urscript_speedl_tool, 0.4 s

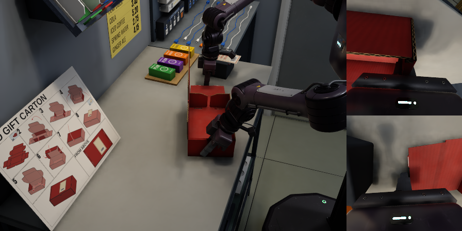R 134 877 1395, -7 100 -4, -5 -4 -100, 0. L 97 867 966, -51 86 5, -4 3 -100, 9. Base. Camera 891, 0 60 80, 100 1 0

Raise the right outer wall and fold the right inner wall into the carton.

speedl(in_tool([-0.003, 0.026, -0.020, -0.30, -0.08, 0.03]), a=5) # right
rq_move(254) # right
speedl(in_tool([0.000, 0.000, 0.001, -0.02, 0.00, 0.01]), a=5) # left
rq_move(255) # left
set_base([0.000, 0.000, 0.000])
